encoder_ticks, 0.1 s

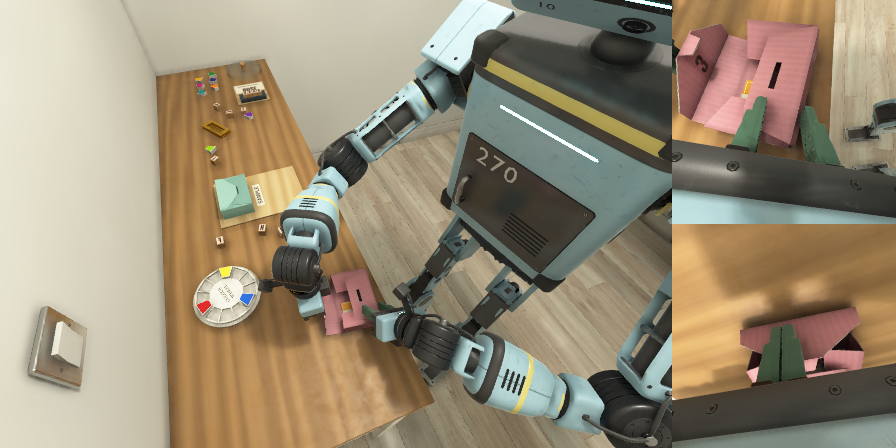R joints 61 16 -56 73 -125 99 64, 487 -113 856, -14 5 -99, -34 -94 0, 0. L joints 41 25 -59 100 -114 55 -63, 373 -36 848, 2 -74 -67, -92 24 -30, 36. Torso joints 506. Base. Camera 621 171 1573, -34 -51 -79, -83 55 0
2740,2227,1411,2879,628,3177,2777,0,2510,2329,1378,3183,753,2669,1333,36,506,0,0,2048

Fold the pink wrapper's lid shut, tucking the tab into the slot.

2737,2230,1409,2888,625,3175,2783,5,2510,2328,1376,3180,753,2672,1333,36,506,0,0,2048
